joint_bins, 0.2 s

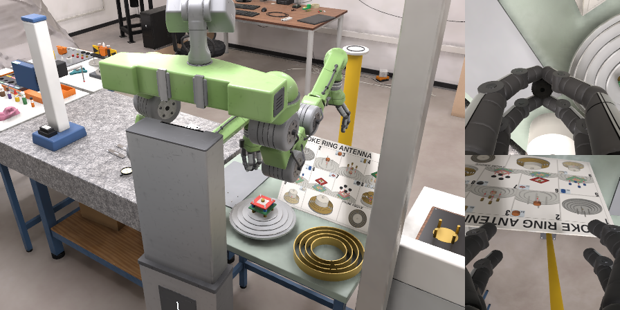R joints 2 25 84 8 111 158 19, 590 -214 344, 0 0 -100, 0 100 0, 100, tips 18 -58 146, 18 58 147, -18 58 147, -18 -58 147. L joints -20 -20 78 50 51 -137 121, 465 57 150, 1 0 -100, -66 -75 -1, 0, tips 18 5 147, 18 -6 147, -18 -6 146, -18 6 146. Torso joints 833. Base. Camera -971 -641 1139, 76 41 -50, 47 -88 -2

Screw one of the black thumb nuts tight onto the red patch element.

128 128 128 128 128 128 128 203 128 128 128 128 128 128 128 128 128 128 128 128 105 112 143 128 125 130 161 0 128 128 128 128 128 128 128 128 128 128 128 128 128 128 128 128
